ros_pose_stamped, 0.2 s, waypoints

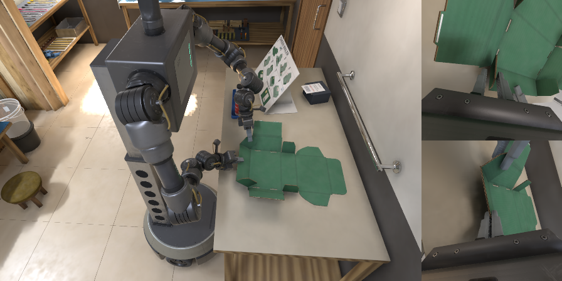R 339 17 815, 68 50 -53, 61 0 79, 3. L 374 140 847, 20 -31 -93, 16 -93 34, 22. Base. Camera 368 -776 1821, -14 66 -74, 99 15 -5
right_pose: {position: {x: 0.3388, y: 0.0173, z: 0.8150}, orientation: {x: 0.532, y: 0.694, z: 0.465, w: 0.135}}
right_gripper: {position: 0.0028}
left_pose: {position: {x: 0.3742, y: 0.1401, z: 0.8470}, orientation: {x: 0.978, y: 0.095, z: 0.084, w: 0.165}}
left_gripper: {position: 0.0223}
base: {forward: 0.0000, left: 0.0000, turn_left: 0.000}

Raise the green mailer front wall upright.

right_pose: {position: {x: 0.3456, y: 0.0183, z: 0.8202}, orientation: {x: 0.571, y: 0.702, z: 0.418, w: 0.072}}
right_gripper: {position: 0.0000}
left_pose: {position: {x: 0.3760, y: 0.1515, z: 0.8642}, orientation: {x: 0.967, y: 0.044, z: 0.095, w: 0.231}}
base: {forward: 0.0000, left: 0.0000, turn_left: -0.001}
